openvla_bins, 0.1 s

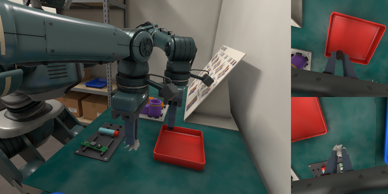R -33 95 387, -5 93 37, -27 34 -90, 13. L 79 72 489, -5 93 37, -26 35 -90, 19. Base. Camera 1114, 4 -93 -37

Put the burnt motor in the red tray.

128 128 128 128 128 128 26 128 128 128 128 128 128 35 128 128 128
